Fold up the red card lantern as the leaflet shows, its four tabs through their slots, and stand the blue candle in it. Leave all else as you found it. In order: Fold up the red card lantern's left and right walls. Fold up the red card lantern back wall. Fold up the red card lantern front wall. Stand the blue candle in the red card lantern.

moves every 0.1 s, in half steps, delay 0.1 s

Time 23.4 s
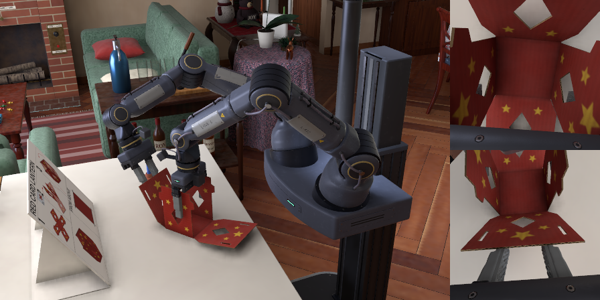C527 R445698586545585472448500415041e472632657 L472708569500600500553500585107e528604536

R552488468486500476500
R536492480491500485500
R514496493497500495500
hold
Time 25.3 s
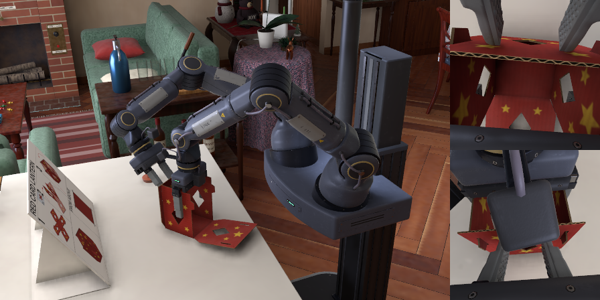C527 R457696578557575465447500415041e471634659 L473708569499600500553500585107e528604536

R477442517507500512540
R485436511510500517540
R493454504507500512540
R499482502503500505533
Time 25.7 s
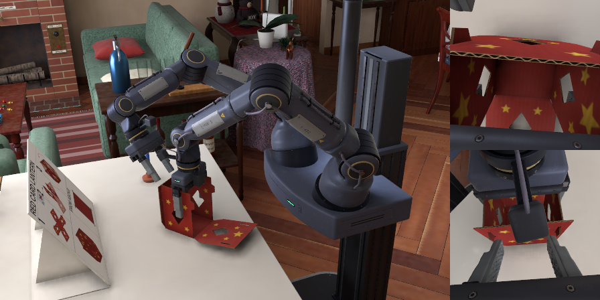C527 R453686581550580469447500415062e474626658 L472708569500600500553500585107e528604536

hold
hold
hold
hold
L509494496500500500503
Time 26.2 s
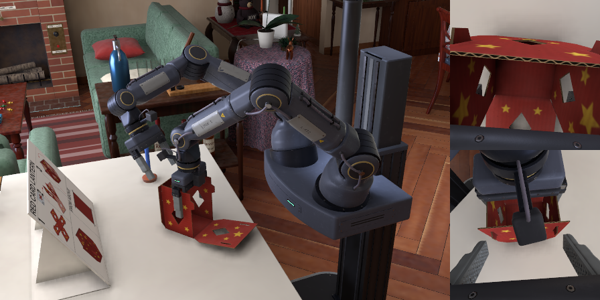C527 R453684581549582470447500415095e475625658 L472708569500600500553500585107e528604536

L518484492
L541476478
R507496498 L566478461
R529492483503500505500 L596486442
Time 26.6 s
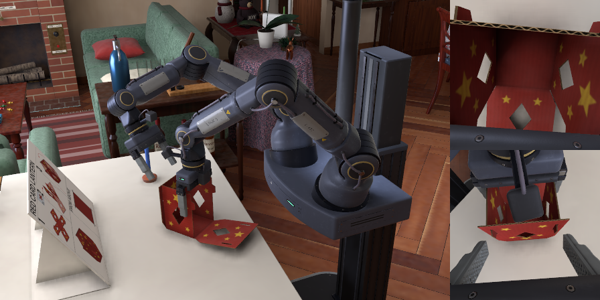C527 R453684581549582470447500415095e475625658 L478705566500600500553500585110e532601534

R556488467504500507500 L611496432502500501460
R576490454506500510500 L611508432512502501460
R579494450508500510500 L598520439524502504460
R564500459 L591526443532502504500
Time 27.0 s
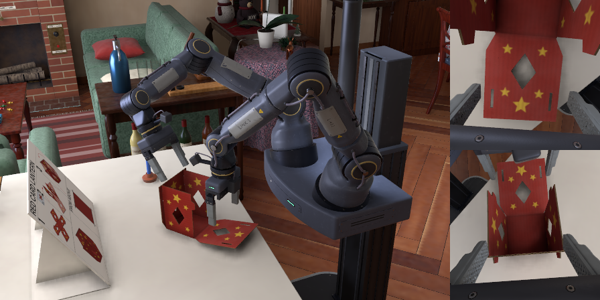C527 R464682574544585472447500415095e477619657 L499705553499600505553496585110e548593525

R544506474 L586530448532502504500
R524510488 L571544456530502506460
R512514495 L551558470527502509460
R504518499 L519564489518502509460
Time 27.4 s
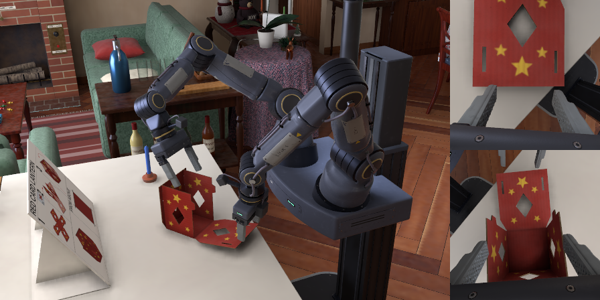C527 R472684569543587474447500415095e479616654 L515713543495596527555480581063e563594510

R501518502 L492550508511500507470
R501510504500500502500 L472500520505500505500
L465450524503500505500
L458424526504500509500
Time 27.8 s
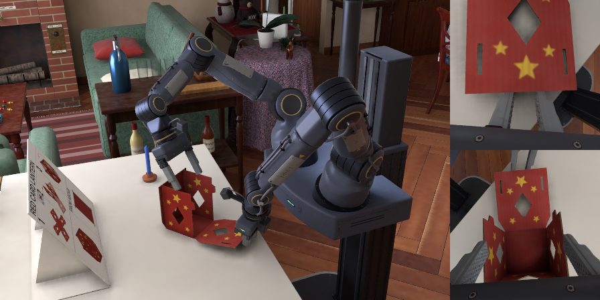C527 R472686569542587473447499415095e479617654 L514719544491593534557477579026e560602502

L453426529505500512500
L446432534507500514500
L445440537509500513500
L440448540509498513500
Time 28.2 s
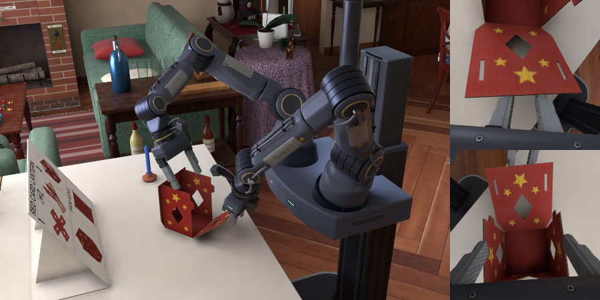C527 R472686569542587473447499415095e479617654 L504704550483591538559478578026e566597505

L436458541508498510500
L433470543508492508500
L440482540509486506500
L454492534507484504500
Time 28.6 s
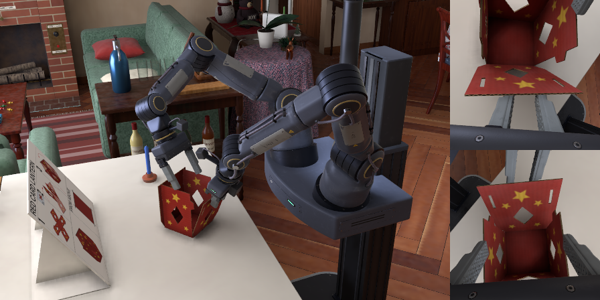C527 R472686569542587473447499415095e479617654 L491696558476587542557478579026e563597507

L467492524503488503500
L475494516502492500500
R506508500 L480496513502494500500
L490498508
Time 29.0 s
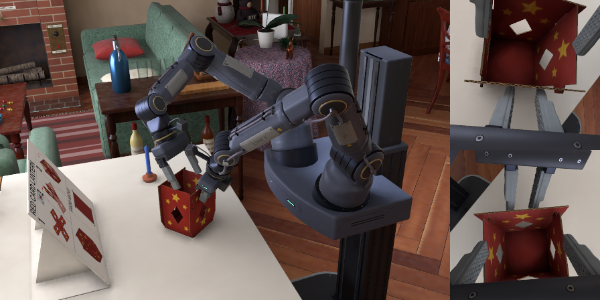C527 R472686569542587473447499415095e479616654 L484695563471586543551476583026e557597510

L501496502
R509500498 L519482490
R506490500 L539466477498502499500
R497470505 L557444465494504492500
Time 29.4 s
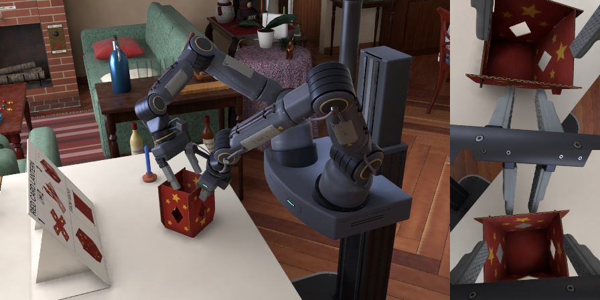C527 R472685569542587474447500415095e479616654 L485693562471586543550476583026e558596510

R485452511 L563430463490506483500
R487462511 L543448476491504485500
L517478490496502493500
hold
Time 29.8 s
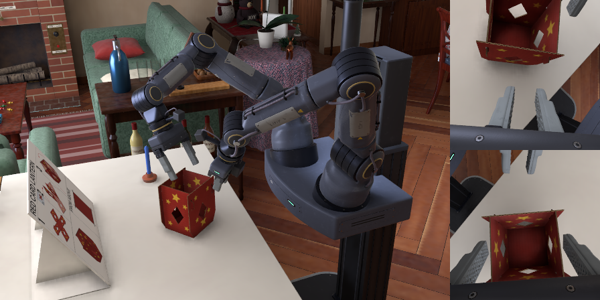C527 R470679571542587474447500415095e480614655 L495682556479590539551476583026e572590513

L502500501
R501496504502502501465 L504498501
R493480521508518502500 L503490497
R479464542514538504500 L504480491
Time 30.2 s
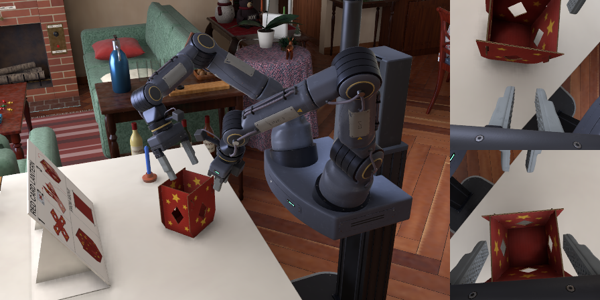C527 R470678571542587474446501416095e480614655 L495682556480590539551476583026e572590513

R462454575521556507500e545450551 L506468485
R450456599525566507500e556446556 L507462479
R443470615527568507500e559450550 L509464473
R442488619525564507500 L510470468498500499500
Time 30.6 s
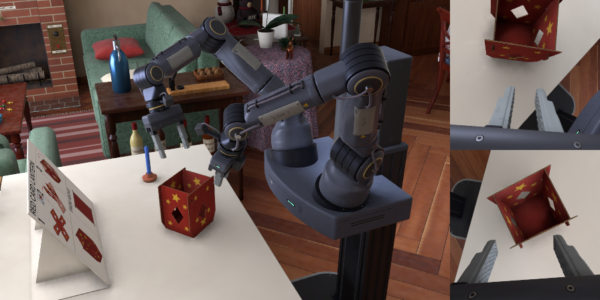C527 R461670587527593474417508446063e489604664 L496675552479590538551476583026e576588514

R442498619523560506500 L512476460489500493500
R440500621523558506500 L516482455480498489500
R441500623523558508500 L516484453475496485500
R444500622523558508500 L517488451475496485500
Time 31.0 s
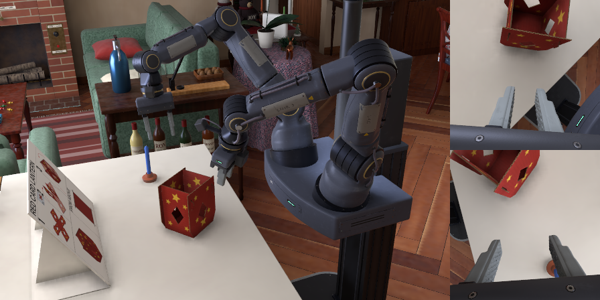C527 R448669612512597481401510487060e500597672 L498671543484594530549481585026e580587517

R443502626525560507500 L517490449475496485500
R444508622523558506500 L517490449474498487500
R452534605519550507500 L517490451476498488500
R463562588515540506500 L516490453478498488500
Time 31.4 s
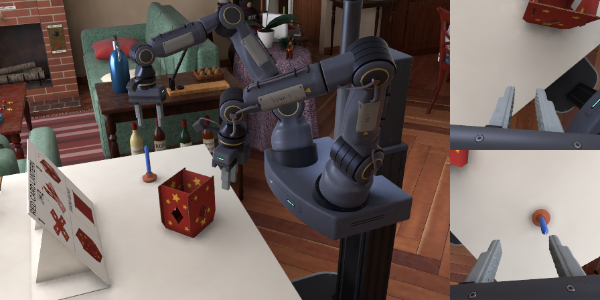C527 R436671638502600494405504531060e504595674 L501669533493599512546492589026e580586518

R481574549510520503500 L514492460482498489500
R494570517 L510494468486498492500
R501542498 L507496481491498496500
R502516499
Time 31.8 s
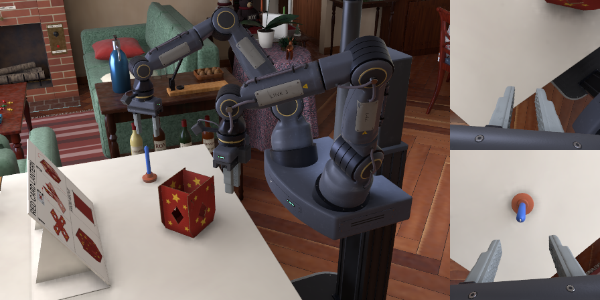C527 R432685646501600499410501543060e500598675 L504667525500600501544500590026e579586519

hold
hold
hold
hold
R495528478500500500491e476518496
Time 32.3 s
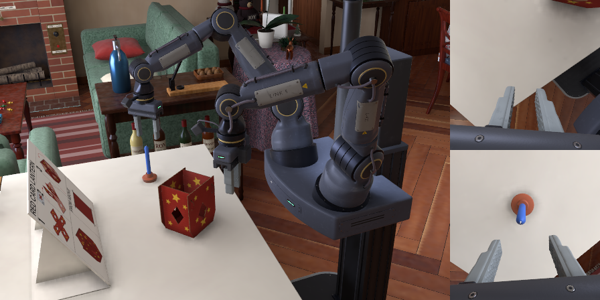C527 R432686646500600500410500543060e499599675 L504667525500600500544500590026e579586519

R490560460500500500481e457532489
R493578465 L502500501
R500572485500500500475
R502558499
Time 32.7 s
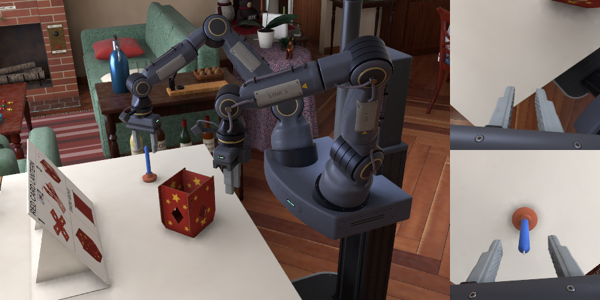C527 R430698640501600500410501543050e493603674 L504667525500600500544500590026e579585519

R501540502
R502518501
hold
hold
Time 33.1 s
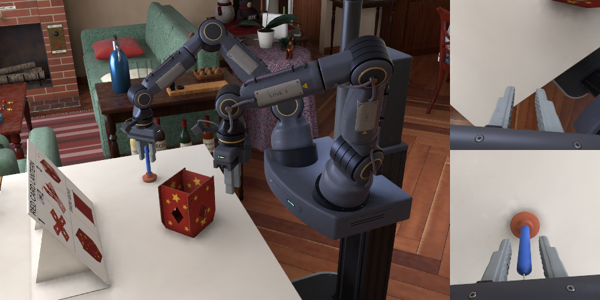C527 R431705641501600500410501543035e490607673 L504667525500600500544500590026e579585519

R502498501499500502466
hold
hold
hold
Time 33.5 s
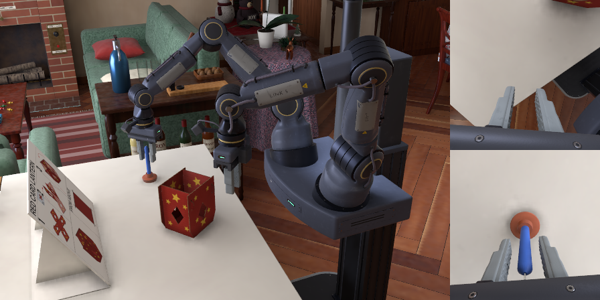C527 R431705641500600499410500543032e490607674 L504667525500600500544500590026e579585519

hold
hold
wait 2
R502470501
R502438501
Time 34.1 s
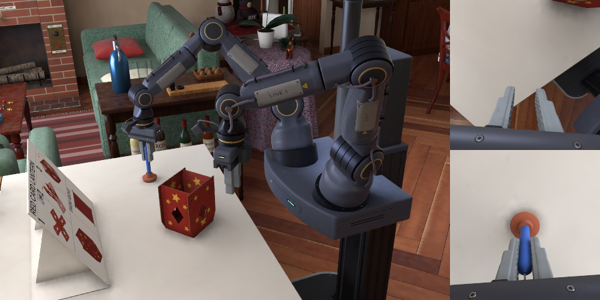C527 R431705641500600499410500543013e490607674 L504667525500600500544500590026e579585519

R501402498
R502384499
R502374499
R503370495
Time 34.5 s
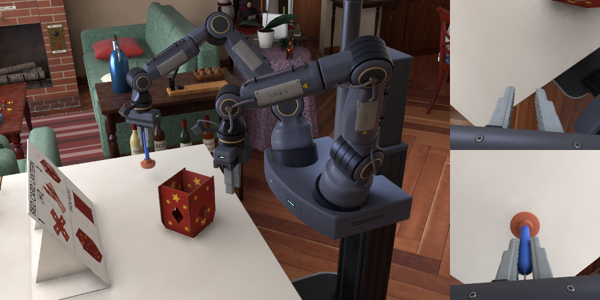C527 R431688640500600499410500543013e496601674 L504667525500600500544500590026e579585519

R514382477
R529396454
R544432425
R556468403
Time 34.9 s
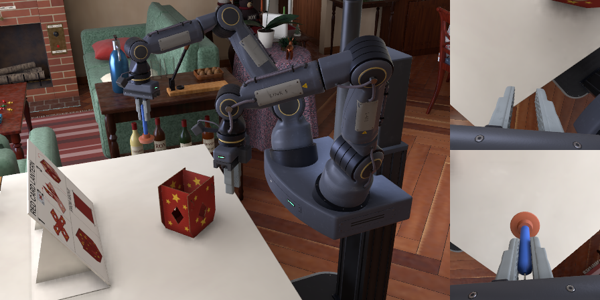C527 R433664636500600499410500543013e503594671 L504667525500600500544500590026e579585519

R564490388e501492473
R564498388
R564502388
R563500390
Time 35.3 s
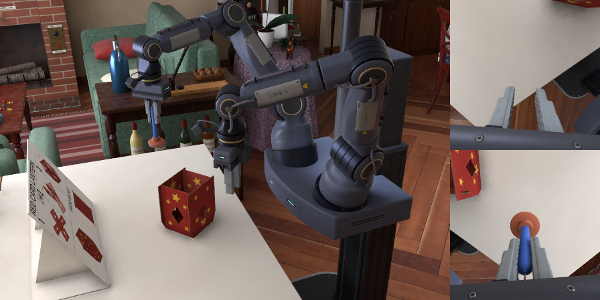C527 R445660614500600500410500543013e504592666 L504667525500600500544500590026e579585519

R565500393500500500500
R563500392
R563500392
R560500396
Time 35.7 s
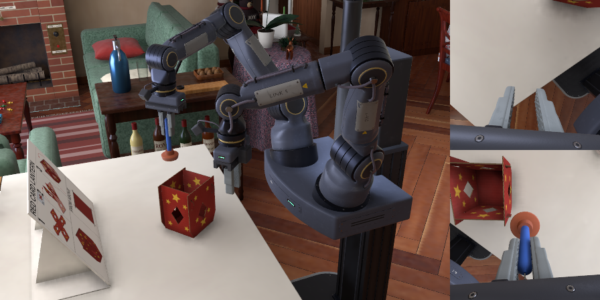C527 R458660591500600500410500543013e502592655 L504667525500600500544500590026e579585519

R554500411
R540500434
R522498464
R509498490
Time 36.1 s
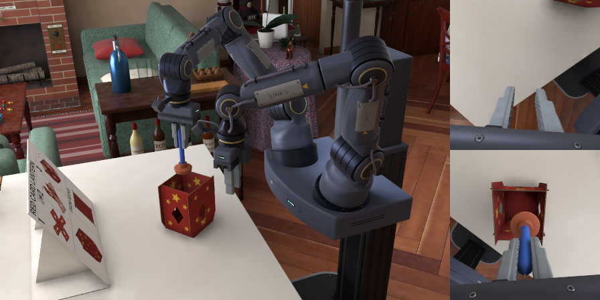C527 R469661572500600500410500543013e501593644 L504667525500600500544500590026e579585519

hold
hold
hold
hold
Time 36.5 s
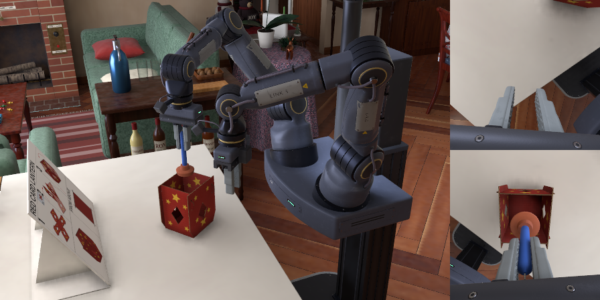C527 R470660571500600500410500543013e501593643 L504667525500600500544500590026e579585519

R501522498
R499550498e481516493
R499580498e473522491
R500598500e472526489
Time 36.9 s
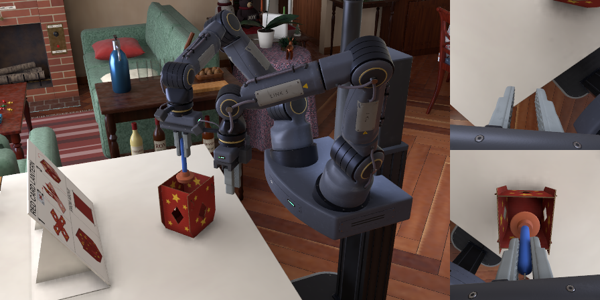C527 R469667570500600500410500543013e499594642 L504667525500600500544500590026e579585519

R501612502
R501612502
R501600502
R501584502
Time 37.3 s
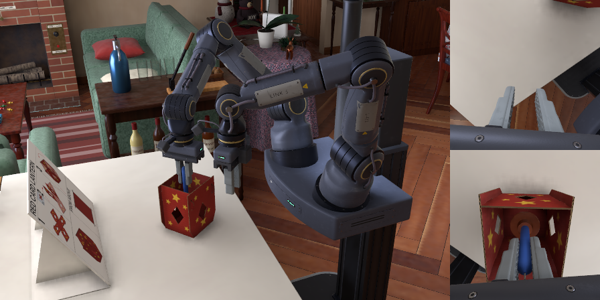C527 R469690570500600500410500543013e493600639 L504667525500600500544500590026e579586519

R502564501
R502550501
R502530501
R501518502500500500523
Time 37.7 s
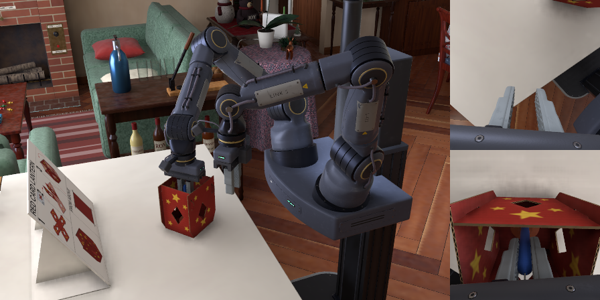C527 R469704570500600500410500543013e489605635 L504667525500600500544500590026e579586519

R501508502
hold
hold
hold
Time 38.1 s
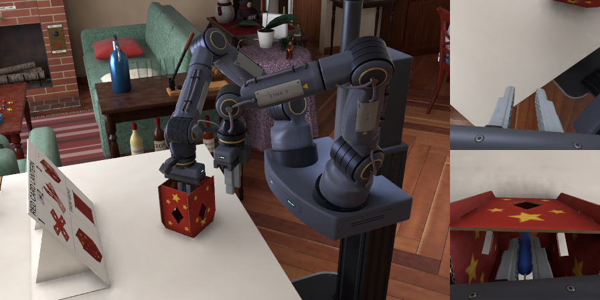C527 R469705570500600500410500543020e489606634 L504667525500600500544500590026e579586519

hold
hold
hold
R501472502
R501444502
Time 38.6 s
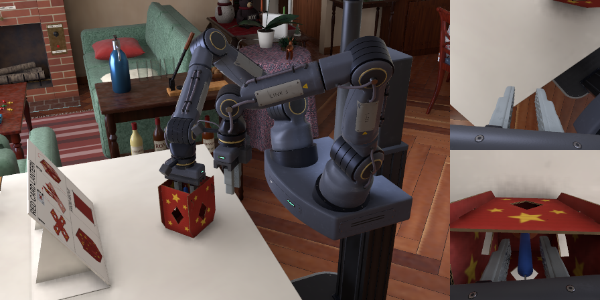C527 R469705570500600500410500543036e489606634 L504667525500600500544500590026e579586519

R502414501
R504396501
R505384505e528468528
R511390513500500500540e527470530
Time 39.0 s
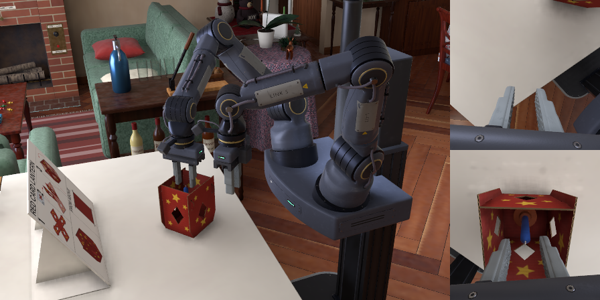C527 R470687570500600500410500543036e494600638 L504667525500600500544500590026e579586519

R526394527500500500540
R543408542500500500540
R560424557500500500540
R566440565502500499540
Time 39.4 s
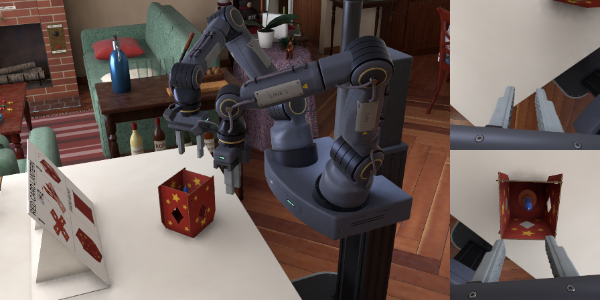C527 R476666577499600500410500543057e502592647 L504667525500600500544500590026e579586519

R561456561502502499540
R546468547500500500533
R526484525500500500500
hold
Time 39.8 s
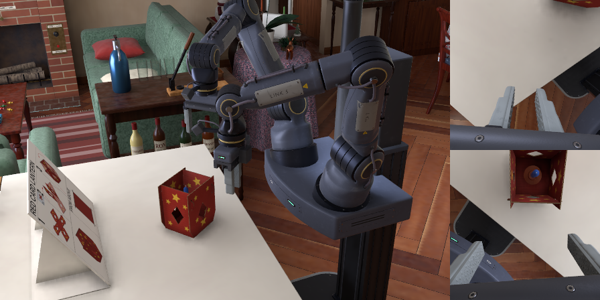C527 R487657588499600500410499543110e514585659 L504667525500600500544500590026e579586519

R502500501
hold
hold
hold
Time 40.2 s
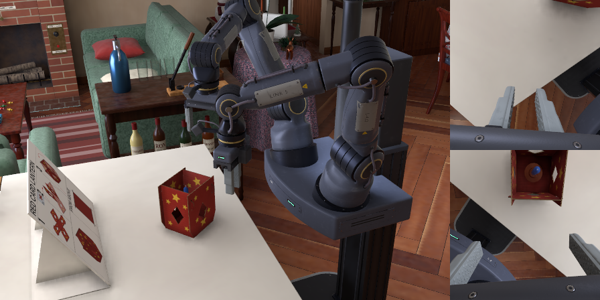C527 R487657588500600500410500543110e515585660 L504667525500600500544500590026e579586519

hold
hold
hold
hold
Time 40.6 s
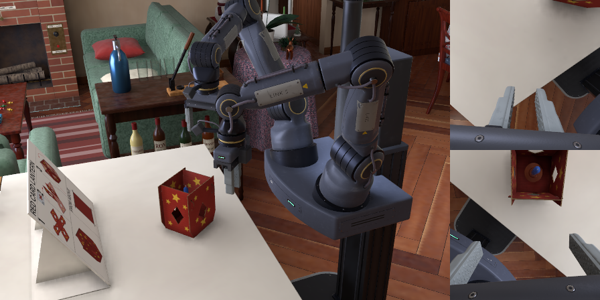C527 R487657588500600500410500543110e515585660 L504667525500600500544500590026e579586519

hold
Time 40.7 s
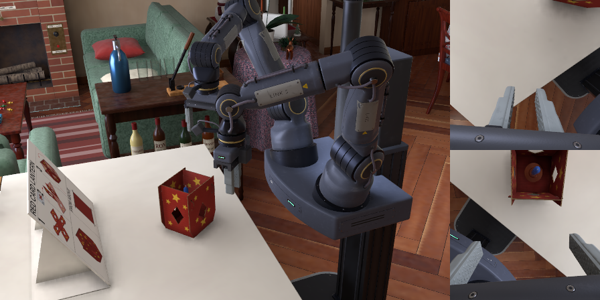C527 R487657588500600500410500543110e515585660 L504667525500600500544500590026e579586519

hold
hold
hold
hold
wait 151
done
